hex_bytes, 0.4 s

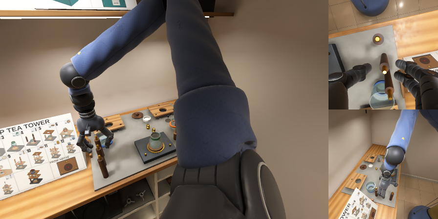R -315 528 509, 0 100 0, -98 0 -21, 54, tips 0 -39 177, 15 38 178, -15 37 178. Base. Head -62 32. Camera 1483, 0 53 85, 100 0 0

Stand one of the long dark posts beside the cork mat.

8047F990D800800800DC780088E801800768801800768801800800800800800
